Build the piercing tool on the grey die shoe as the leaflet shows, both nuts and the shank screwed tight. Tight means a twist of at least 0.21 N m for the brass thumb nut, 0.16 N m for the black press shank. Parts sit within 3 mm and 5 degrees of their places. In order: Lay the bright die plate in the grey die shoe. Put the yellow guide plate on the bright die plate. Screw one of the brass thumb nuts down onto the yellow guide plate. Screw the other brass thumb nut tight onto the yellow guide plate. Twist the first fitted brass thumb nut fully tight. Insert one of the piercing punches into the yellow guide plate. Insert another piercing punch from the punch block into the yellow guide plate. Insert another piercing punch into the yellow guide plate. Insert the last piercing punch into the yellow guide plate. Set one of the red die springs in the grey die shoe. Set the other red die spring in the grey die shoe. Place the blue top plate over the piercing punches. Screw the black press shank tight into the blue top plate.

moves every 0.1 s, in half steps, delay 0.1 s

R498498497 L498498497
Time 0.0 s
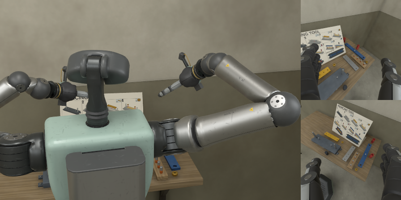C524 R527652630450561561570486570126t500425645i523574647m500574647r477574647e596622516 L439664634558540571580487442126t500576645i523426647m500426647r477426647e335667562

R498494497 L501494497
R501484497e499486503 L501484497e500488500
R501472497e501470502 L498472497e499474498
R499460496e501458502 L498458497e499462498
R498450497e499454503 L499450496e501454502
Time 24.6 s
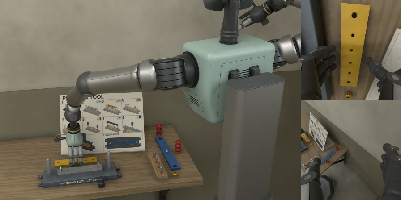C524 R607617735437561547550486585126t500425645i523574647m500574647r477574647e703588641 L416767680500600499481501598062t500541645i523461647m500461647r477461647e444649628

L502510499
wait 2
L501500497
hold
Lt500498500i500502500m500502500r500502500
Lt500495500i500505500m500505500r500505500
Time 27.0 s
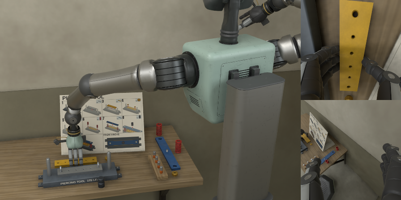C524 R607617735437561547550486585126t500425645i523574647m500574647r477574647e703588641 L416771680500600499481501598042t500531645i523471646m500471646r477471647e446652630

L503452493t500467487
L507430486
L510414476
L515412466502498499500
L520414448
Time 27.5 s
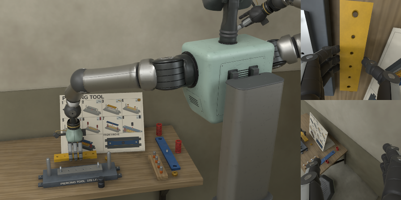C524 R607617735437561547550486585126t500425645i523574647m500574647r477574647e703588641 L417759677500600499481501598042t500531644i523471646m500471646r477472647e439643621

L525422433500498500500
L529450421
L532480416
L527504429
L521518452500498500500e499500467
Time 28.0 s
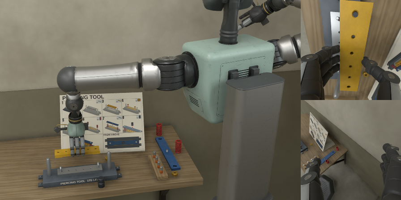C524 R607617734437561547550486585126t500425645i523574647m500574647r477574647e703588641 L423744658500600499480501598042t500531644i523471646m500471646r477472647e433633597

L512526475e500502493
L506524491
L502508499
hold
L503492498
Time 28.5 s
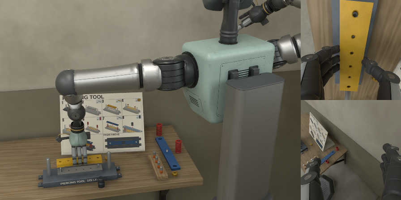C524 R607617735437561547550486585126t500425645i523574647m500574647r477574647e703587641 L426751652500600499479501598042t500531644i523471646m500471646r477472647e433635593

L503492498
hold
L502498499
L502502499
L502504499
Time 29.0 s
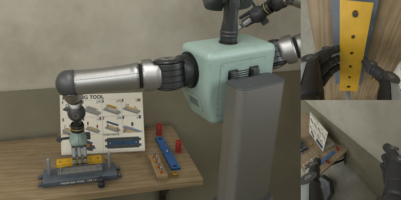C524 R607617734437561547550486585126t500425645i523574647m500574647r477574647e703588641 L426751652500600499479501598042t500531644i523471646m500472646r477472647e433635593

L502504499500500500500
L503504498
L503504498
L503502498
L502502499
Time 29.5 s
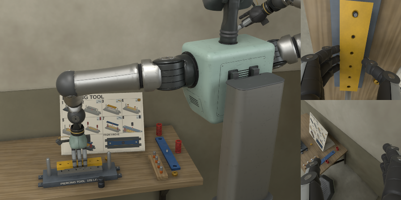C524 R607617735437561547550486585126t500425645i523574647m500574647r477574647e703588641 L426755652501600499479501598042t500531644i523471646m500472646r477472647e433636594

L502504499
L502504499
L503504498
L503502498
L503502498
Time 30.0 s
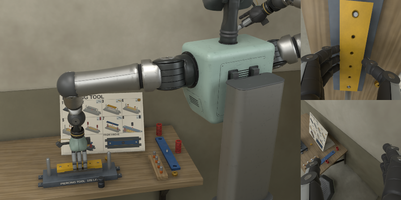C524 R607617735437561547550486585126t500425645i523574647m500574647r477574647e703588641 L426758652501600499479501598042t500531644i523471646m500472646r477472647e434638595

L503504498
L503504498
L502502499
L502498499
hold
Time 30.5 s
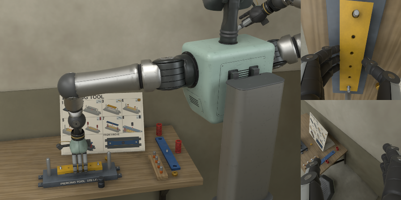C524 R607617735437561547550486585126t500425645i523574647m500574647r477574647e703588641 L426760652501600499479501598042t500531644i523471646m500472646r477472646e434639597

hold
L502502496t500472491i500516497r500516497
L502500496500500500500t500478493i500507499m500514497r500507499
L502500496t500493502i500486504m500497503r500486504
Lt500518506i500457501m500479504r500457501
Lt500541502i500434486m500460501r500434486
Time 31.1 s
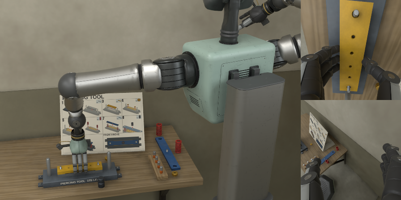C524 R607617735437561547550486585126t500425645i523574647m500574647r477574647e703588641 L426760652500600499479501598043t500531645i523470648m500470647r477470648e434639597

Lt500543499i500441480m500464499r500441480
L502498499t500532495m500476497
Lm500487497r500484489
Lt500509497i500493495
Lt500504498m500498499r500496497
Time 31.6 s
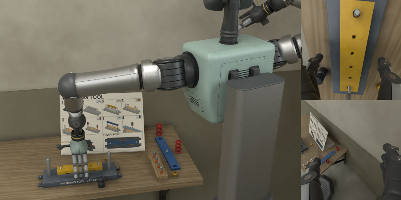C524 R607617734437561547550486585126t500425645i523574647m500574647r477574647e703588641 L426761651501600499479501598123t500571647i523401632m500430648r477401632e434639597

L502482499t500498499m500504499
L502460499t500492500m500508500r500499499
L511434498507506510500t500490500m500510500
L524414496516512523500t500489500m500510500
L555412496519516528500t500491499m500511499
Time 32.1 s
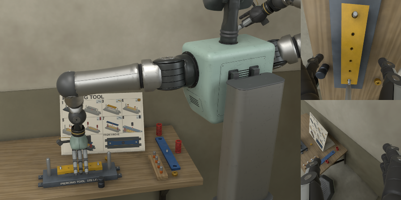C524 R607617735437561547550486585126t500425645i523574647m500574647r477574647e703588641 L427753652498600501481499598116t500569646i523397629m500435647r477398629e433636592

L591426499517520525500t500492499m500510499
L616450504513524515500t500494499m500510499
L625474507508522504500t500494500m500510500e500500517
L631492508503522498500t500493500m500511501e497504545
L631498508501520494500t500492500m500512501
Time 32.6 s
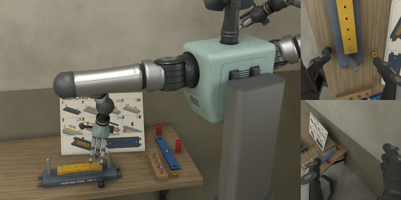C524 R608617734437561547550486585126t500425645i523574647m500574647r477574647e703587642 L451736652482597517501483599089t500557645i523397629m500450646r477398629e433632582

L633500505501520494500t500491500m500512500
L635500503501520494500t500491500m500512500
L635506503499522496500t500491500m500511500e515528620
L634514506497522495500t500491500m500505500e530532641
L630524507492524496500t500491500m500504500
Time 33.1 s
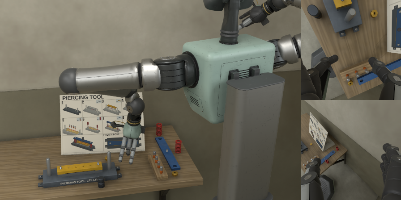C524 R607617734437561547550486585126t500425645i523574647m500574647r477574647e703587641 L487737654490597520519482596062t500547645i523397629m500467647r477398629e435637605

L628534508488526496500t500491500
L623544507483526497500t500490500
L617554506481526496500t500498499m500504499e592538626
L606556504481526496500t500490498i500502502m500518495r500503503e591526607
L587550504482524495500t500498500i500500499m500500499r500499500e581530571
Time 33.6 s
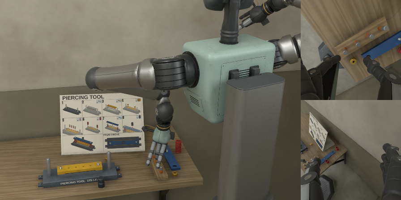C524 R608617735437561547550486585126t500425645i523574647m500574647r477574647e703587641 L517746656496599511538491592048t500536645i523397629m500470647r477398629e454650644

L559544501488516496500t500496500m500496501
L529540500495508496500i500499499r500499499
L508528497
L501510497t500499500i500498498
L501500497500500500500i500497497r500498498
